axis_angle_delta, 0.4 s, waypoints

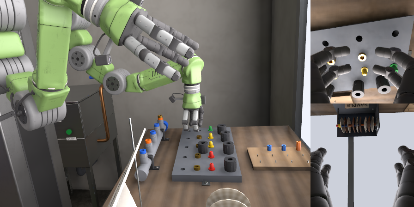R 568 -362 367, 82 0 -57, 0 100 0, 126, tips 18 -74 147, 18 74 147, -18 74 147, -18 -74 147. L 536 145 38, -1 0 -100, 16 99 0, 40, tips 18 28 131, 18 -28 131, -18 -28 131, -18 28 131. Base. Camera 613 -794 409, -22 94 -26, 97 20 -10

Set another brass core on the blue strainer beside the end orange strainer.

right position: 0.0 0.0 0.0; rotation: 0.12 0.99 -0.11 0.6; index: 0.0 0.0 0.0; middle: 0.0 0.0 0.0
left position: 0.0 0.0 -0.8; rotation: -0.05 -0.64 -0.77 0.7; gripper: 3.1; thumb: 0.0 -0.7 0.0; index: 0.0 0.5 0.0; middle: 0.0 0.5 0.0; ring: 0.0 -0.5 0.0
base: 0.0 0.0 0.0
